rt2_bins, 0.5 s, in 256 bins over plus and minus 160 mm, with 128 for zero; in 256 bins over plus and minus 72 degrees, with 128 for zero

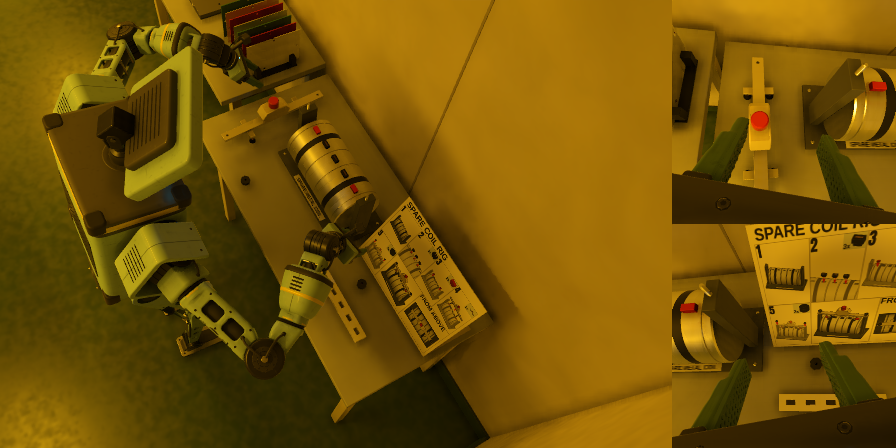R 496 -365 328, 63 11 -77, 18 -98 1, 65. L 502 289 329, 63 -12 -77, -18 -98 0, 65. Base. Camera 3 -855 1826, 28 34 -90, 87 -48 9

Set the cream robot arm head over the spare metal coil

0 128 128 128 128 128 128 104 133 129 128 128 128 119 105 128 128 128
